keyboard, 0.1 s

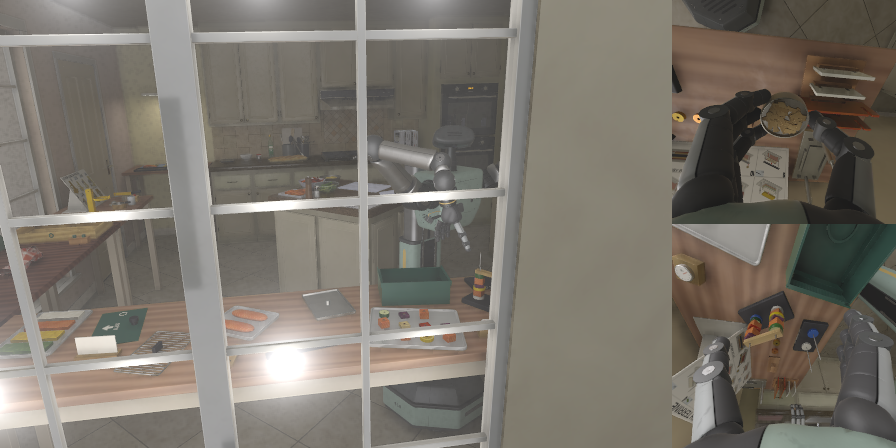R 417 529 1571, 21 97 9, -38 0 92, 126, tips 0 -75 145, 23 74 147, 0 74 147, -23 74 147. L 966 594 1812, 0 100 0, 99 0 15, 51, tips 0 36 145, 23 -23 147, 0 -33 146, -23 -25 147. Base. Camera 784, -1 28 96, 100 3 0

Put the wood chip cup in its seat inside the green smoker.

R> a1 L> a1 x14 B -9 -21 -0.3
